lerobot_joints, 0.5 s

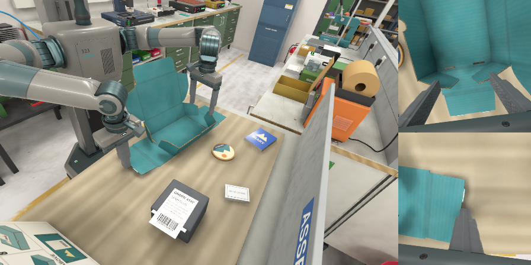R joints 115 37 -117 87 -68 79 44, 665 -259 35, -1 4 -100, -2 -100 -4, 0. L joints 103 26 -88 82 -80 99 -35, 672 133 97, 1 0 -100, -100 4 -1, 99. Torso joints 547. Base. Camera 1092 -505 584, -42 65 -64, 78 62 12
{"right_j1.pos": 114.9, "right_j2.pos": 37.5, "right_j3.pos": -116.7, "right_j4.pos": 87.4, "right_j5.pos": -67.8, "right_j6.pos": 79.0, "right_j7.pos": 44.2, "right_grip.pos": 0, "left_j1.pos": 103.5, "left_j2.pos": 25.6, "left_j3.pos": -88.1, "left_j4.pos": 81.6, "left_j5.pos": -79.7, "left_j6.pos": 98.9, "left_j7.pos": -35.4, "left_grip.pos": 77, "t1.pos": 547.1, "forward.pos": 0.0, "left.pos": 0.0, "turn_left.pos": 0.0}

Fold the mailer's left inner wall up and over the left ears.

{"right_j1.pos": 108.0, "right_j2.pos": 46.2, "right_j3.pos": -106.5, "right_j4.pos": 85.6, "right_j5.pos": -54.8, "right_j6.pos": 71.2, "right_j7.pos": 33.8, "right_grip.pos": 0, "left_j1.pos": 102.7, "left_j2.pos": 25.6, "left_j3.pos": -88.3, "left_j4.pos": 81.6, "left_j5.pos": -79.7, "left_j6.pos": 98.4, "left_j7.pos": -35.7, "left_grip.pos": 78, "t1.pos": 546.4, "forward.pos": 0.1, "left.pos": 0.1, "turn_left.pos": 0.0}
